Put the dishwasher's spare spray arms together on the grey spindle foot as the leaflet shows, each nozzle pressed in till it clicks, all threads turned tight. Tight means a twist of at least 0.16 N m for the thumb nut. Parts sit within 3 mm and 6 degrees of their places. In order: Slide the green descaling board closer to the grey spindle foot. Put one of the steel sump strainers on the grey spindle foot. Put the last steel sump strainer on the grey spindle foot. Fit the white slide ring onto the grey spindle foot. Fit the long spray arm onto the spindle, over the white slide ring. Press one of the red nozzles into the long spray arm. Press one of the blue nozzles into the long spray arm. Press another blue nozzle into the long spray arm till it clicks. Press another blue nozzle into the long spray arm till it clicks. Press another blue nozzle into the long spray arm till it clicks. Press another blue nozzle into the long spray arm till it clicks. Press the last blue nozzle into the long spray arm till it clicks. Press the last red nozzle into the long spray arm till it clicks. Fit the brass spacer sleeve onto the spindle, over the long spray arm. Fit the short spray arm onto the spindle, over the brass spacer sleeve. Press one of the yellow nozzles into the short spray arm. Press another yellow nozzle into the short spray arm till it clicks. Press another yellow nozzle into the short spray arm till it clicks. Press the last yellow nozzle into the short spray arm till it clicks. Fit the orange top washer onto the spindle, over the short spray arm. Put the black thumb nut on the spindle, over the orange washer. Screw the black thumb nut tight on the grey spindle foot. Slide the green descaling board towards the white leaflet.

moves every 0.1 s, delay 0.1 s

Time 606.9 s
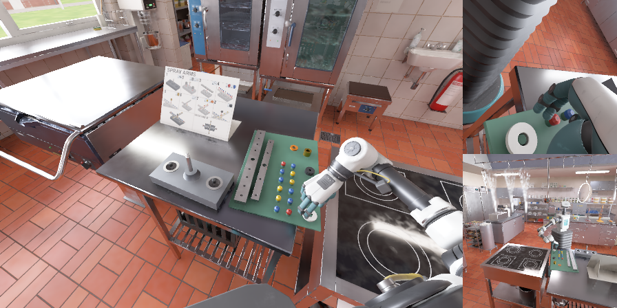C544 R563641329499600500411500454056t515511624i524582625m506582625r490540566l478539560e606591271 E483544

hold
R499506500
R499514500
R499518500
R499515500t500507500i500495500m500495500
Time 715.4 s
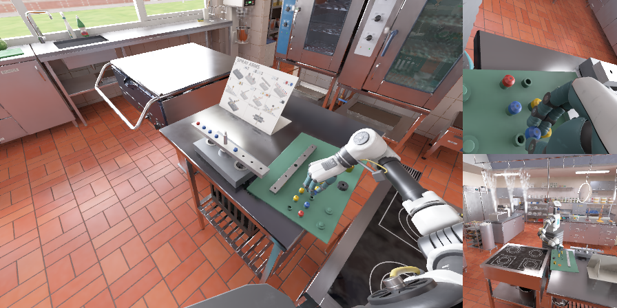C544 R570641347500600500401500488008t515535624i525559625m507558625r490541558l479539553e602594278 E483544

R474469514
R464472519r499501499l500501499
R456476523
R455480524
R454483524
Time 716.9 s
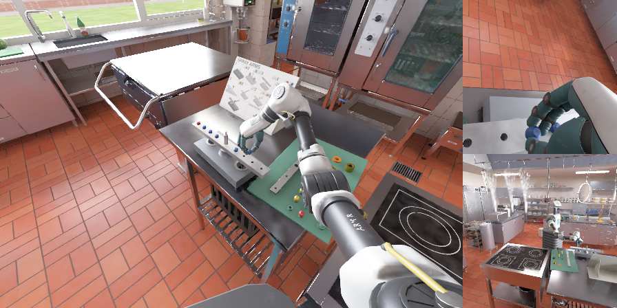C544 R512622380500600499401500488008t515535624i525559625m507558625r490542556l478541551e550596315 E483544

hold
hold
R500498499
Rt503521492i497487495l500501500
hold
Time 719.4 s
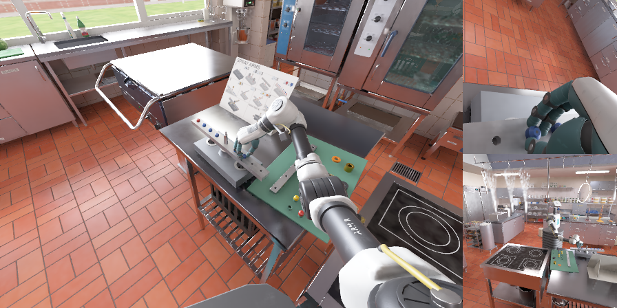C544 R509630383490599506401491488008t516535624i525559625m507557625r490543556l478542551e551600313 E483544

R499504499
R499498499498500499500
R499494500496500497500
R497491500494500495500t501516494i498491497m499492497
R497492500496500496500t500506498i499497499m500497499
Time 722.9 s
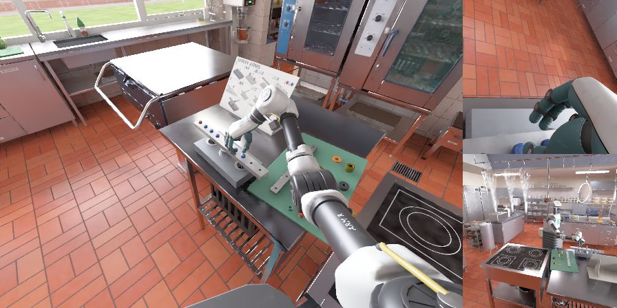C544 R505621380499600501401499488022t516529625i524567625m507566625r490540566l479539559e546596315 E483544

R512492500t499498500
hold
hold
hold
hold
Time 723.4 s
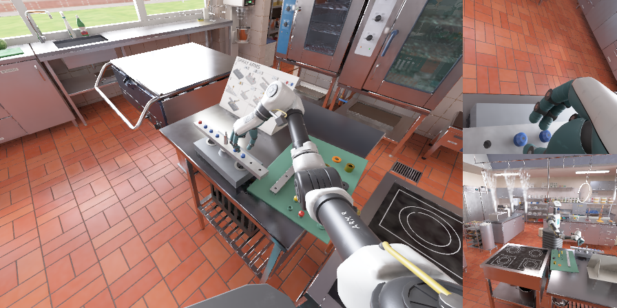C544 R508620381499600500401499488024t515527625i524567625m507566625r490540566l479539559e548595316 E483544

hold
R500498498
hold
hold
hold
R510496490t500499500m500501500
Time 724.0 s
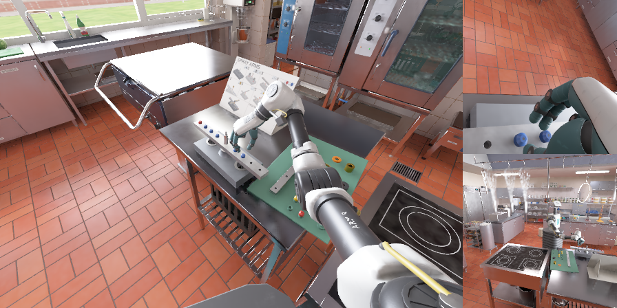C544 R508619381499600500401499488024t515527625i524567625m507566625r490540566l479539559e548595316 E483544

R521493481
R534495473500499499500
R539498469
R542502467500499500500
R542503467500499500500
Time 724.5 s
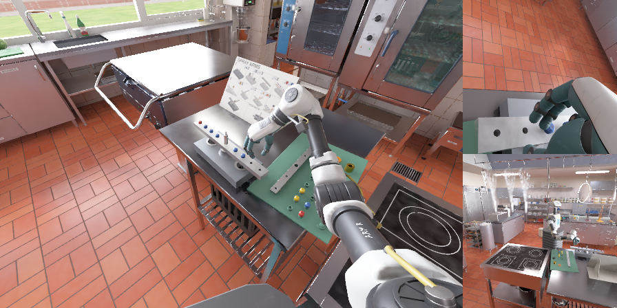C544 R525619368500600501401500487025t515527625i524567625m507567625r490540566l479539559e564602306 E483544

R541505467499498500500
R541507467
R541509467
R541510468500499500500
R540513468500498500500
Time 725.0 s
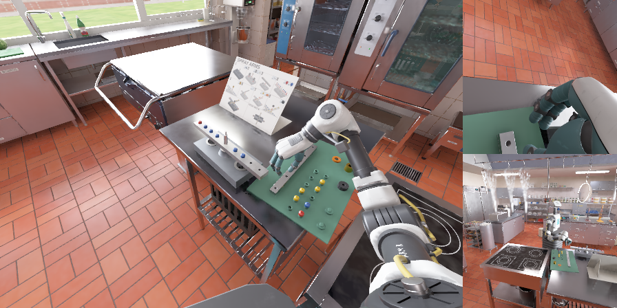C544 R546623352500600501401500485025t515526625i524567625m507567625r490540566l479539559e589601289 E483544

R539517469
R536523471499499500500
R531528476
R520529484
R510525492
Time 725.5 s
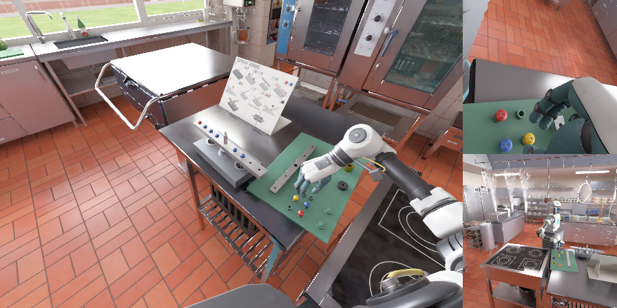C544 R563636339500600501401500484025t515526625i524567625m507567625r490540566l479539559e607588273 E483544

R503515497
hold
hold
hold
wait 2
R498498501
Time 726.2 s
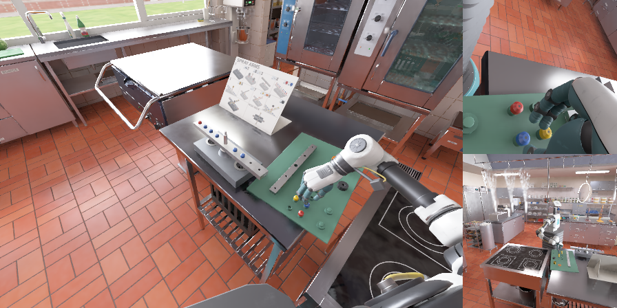C544 R564640338500600500401500484025t515526625i524567625m507567625r490540566l479539559e607589272 E483544

hold
hold
hold
R499508499
R498516499500499499500
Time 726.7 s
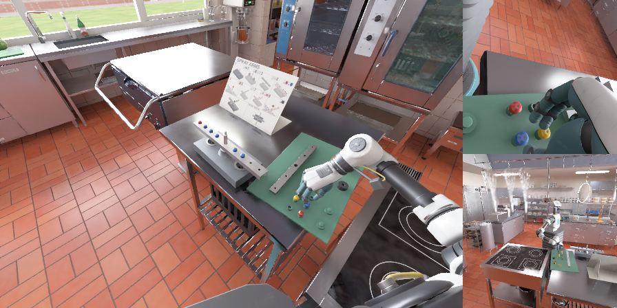C544 R564640339500600500401500484025t515526625i524567625m507567625r490540566l479539559e607590272 E483544

R498519499
R498515500t500506500i500495500m500495500
R499509500
Rt500506500i500495500m500495500
R499499499t500506500i500494500m500495500
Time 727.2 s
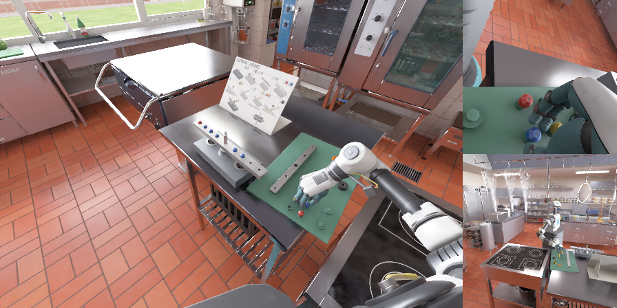C544 R563648339500600500401500483018t515530625i524563626m507563625r490540566l479539559e603596272 E483544

R499499499t500505500i500495500m500495500
Rt500500499i500498500m500497500
Rt501510497i499496498m499496498r500500499
Rt502519493i498492497m499493496r500500497l501500498
R499498500t503525491i498489496m499490495
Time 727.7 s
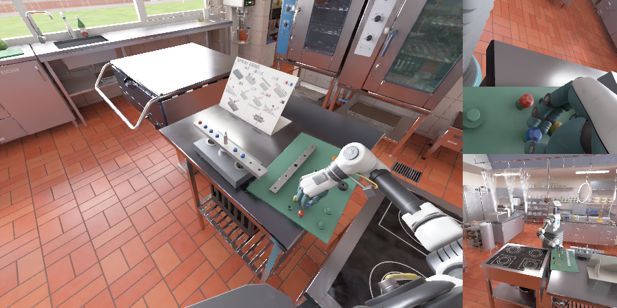C544 R563648339500600500401500483012t515532625i524559626m507560626r490540566l479539559e603596272 E483544

R499492500r500500497l501500497
R499485500r500500497
R499481499i497489496l501500498
R499482499m499489495r500500497l500500498
R499488499
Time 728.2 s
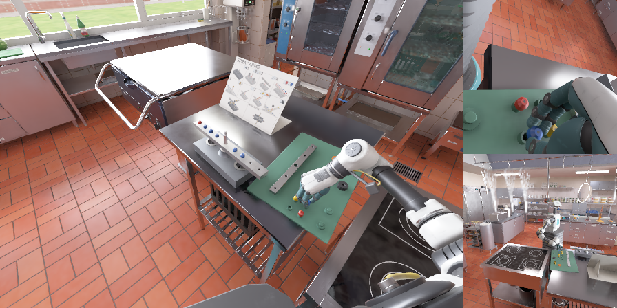C544 R563644339500600500402500483009t515535624i525559625m506559625r490540562l479539556e605593272 E483544

Rr500501497l500500498
hold
Rr500501497l500501498
hold
R496492501
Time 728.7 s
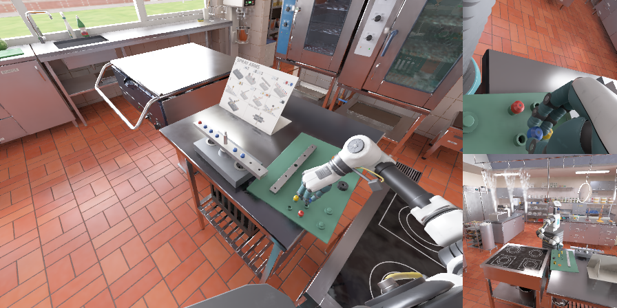C544 R563641339500600500401500483009t515535624i524559625m505559625r490541557l478540552e606591272 E483544

R492481505500501500500i498488495r500501499l500501499
R483472511500502500500
R472469518500503500500
R463471524500503500500t502522491r500502499l500501499
R459476527500503500500
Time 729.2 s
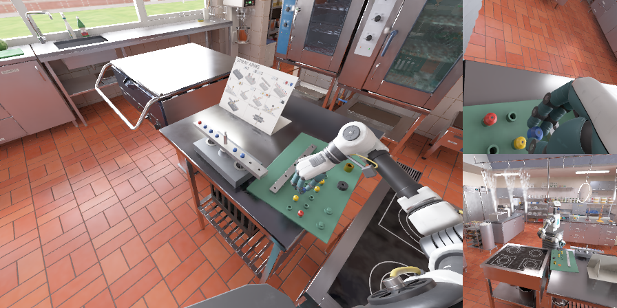C544 R555631344500600500401500486008t515535624i524559625m505559625r490542556l478541551e602594278 E483544

R458480528500504500500
R457483528500504500500
R458485528500504500500
R457488527501504500500
R456491528501504500500
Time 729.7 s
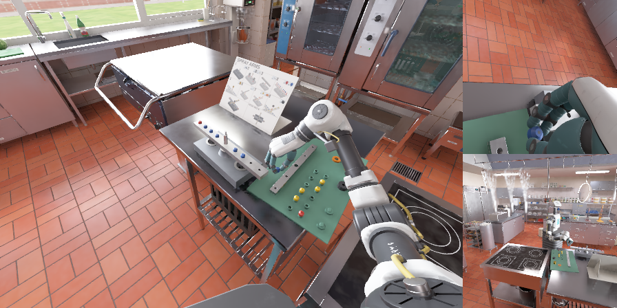C544 R532622360500600500400500493008t514535624i524559625m505559625r490543556l478542550e575604298 E483544

R456495528501504500500
R463501523501504500500
R474508516501503500500
R486510508
hold
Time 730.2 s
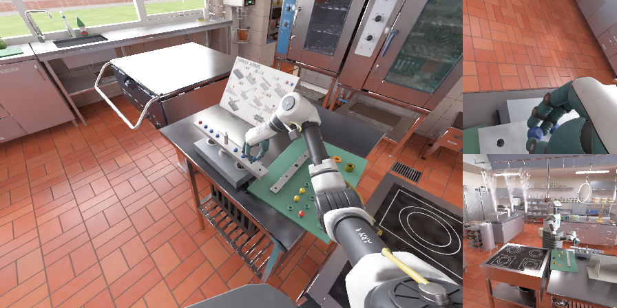C544 R517624371500600500400500498008t514535624i524559625m505559625r490543556l478542550e559605306 E483544

R499500499
hold
hold
R499502500497500500500
R499505501494500500500
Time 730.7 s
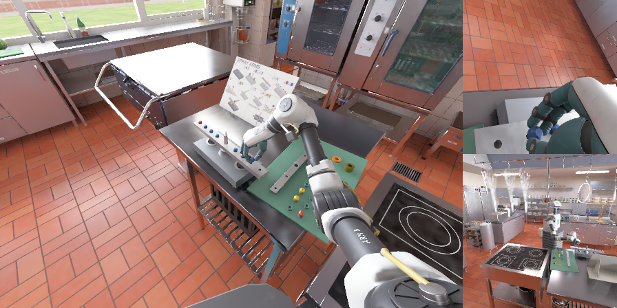C544 R516625371500600499400500498008t514535624i524559625m505559625r490543556l478542550e558605307 E483544

R499509500495500500500
R499510499
R498507500
R496502502
R497500501502500502500
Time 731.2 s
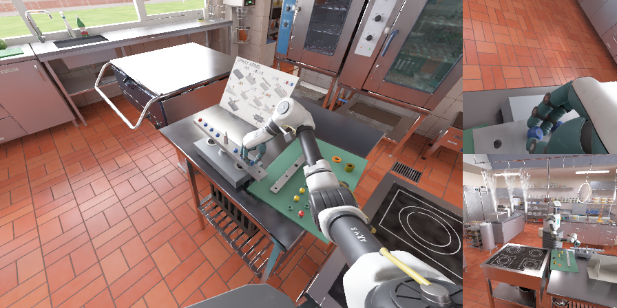C544 R515629372500600494400499498008t514535624i524558625m505559625r490543556l478542550e556604308 E483544

R500501498504500504500
R502503497507501506500
R502506496508500506500
R501505497505500504500
hold
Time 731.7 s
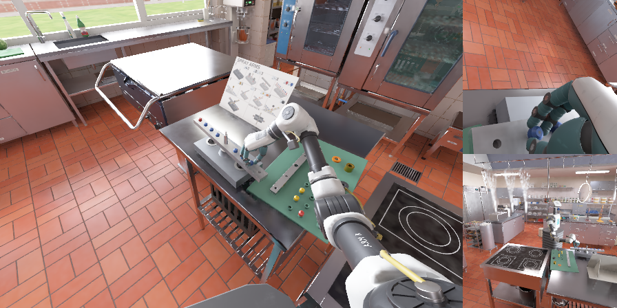C544 R516630372491600504400491498008t514536624i524558625m505559625r490543556l478542550e561608304 E483544

hold
hold
R499505499501500500500
R500508499
R500511499501500500500
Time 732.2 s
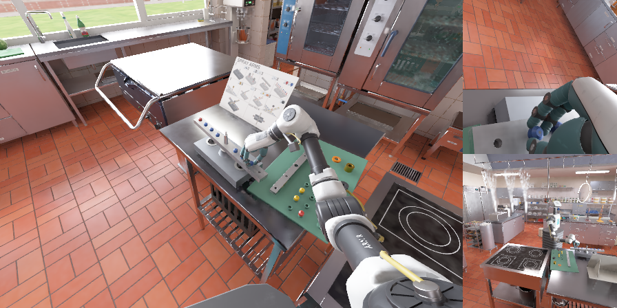C544 R516630372491599505400491498008t514535624i524558625m505559625r490543556l478542550e561608303 E483544

R499513500
R499513500500500500500
R499512500
R500506500498501499500
R499500500497501498500
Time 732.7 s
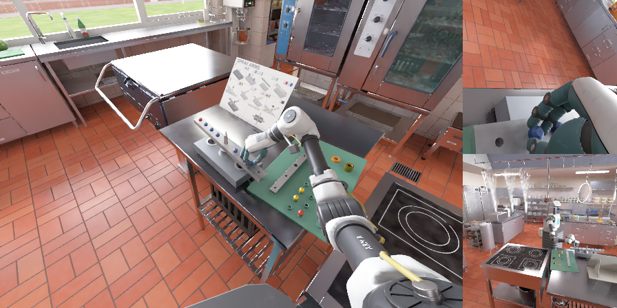C544 R516631373490599506400490498008t514536624i524558625m505559625r490543556l478542550e561608304 E483544

R498494501495500496500
R498490501494500495500t503517495i498492498m500492497
R498490500495500496500t501506498i499497499m500497499
Rt500499500i500501500m500501500
R499497498t500497500i500503500m500503500
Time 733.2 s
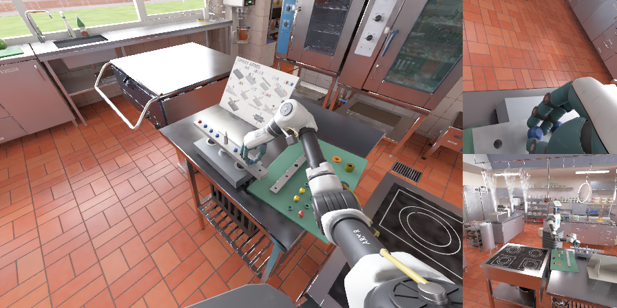C544 R516628372496600498400496499010t514534624i524559625m505560626r490543556l478542550e559605306 E483544

R499497498t500496500i500505500m500505500
R499490499502500498500t501494500i500506500m501506500r500498504l501498504
R499484499502500496500m501505500l500499503
R499485499m501502500r500498507l501498506
Ri499501500r500500504l500499503
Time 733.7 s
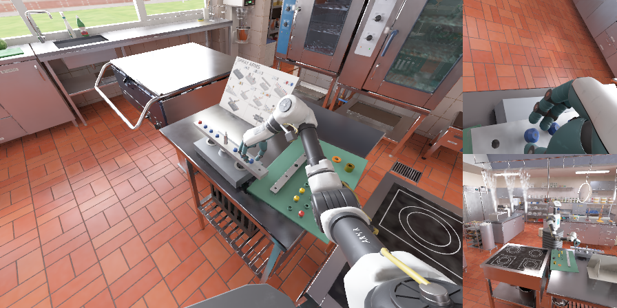C544 R516624372499600500400499499023t515528624i524566625m506567625r490541560l478540554e558604307 E483544

R499498498r500500504l501498503
Rl501499503
Rr500500502l500500502
Rr500500502l500500502
hold
Rr500499501
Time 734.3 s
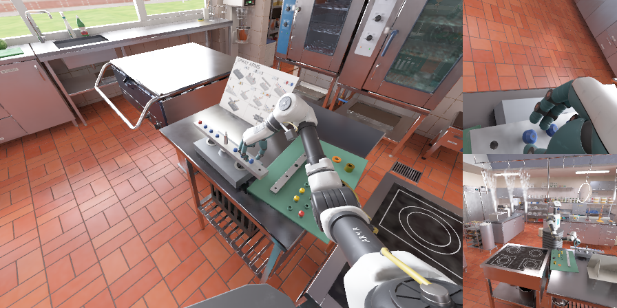C544 R516624372499600500400499499024t515528624i523566625m506567625r490540566l479538559e558604307 E483544

hold
R500498498
Rl500501500
hold
R499499498
R499501499499500501500
R499503500497500504500
R500505501495500505500
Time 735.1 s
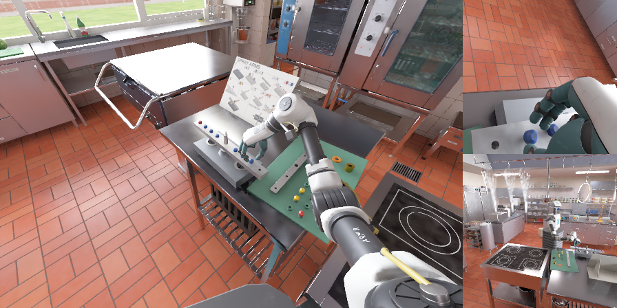C544 R516624372499600499400499499024t515528624i523566625m506567625r490540566l478539559e558604307 E483544

R500506501494500505500
R500504500495500504500t500504500i500496500m500495500
R499502499
Ri500495500m500495500
Rt500503500i500495500m500495500
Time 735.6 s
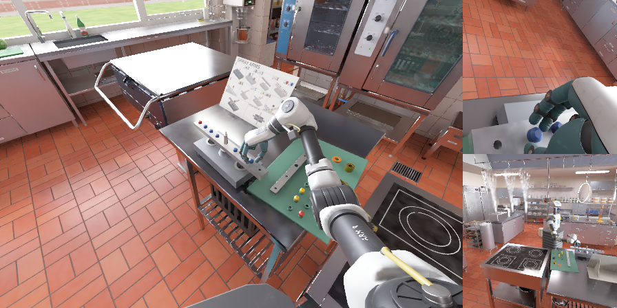C544 R516627372491599491400491499017t515531624i523563625m506563625r490540566l478539559e558603308 E483544

Rt500503500i500495500m500495500
Rt500503500i500495500m500499499
Rt500499500i500495500m500500499
Rt500502500i500499500m500498499
R499498499501500499500t501510497i499496498m500493498r500500499l501500499
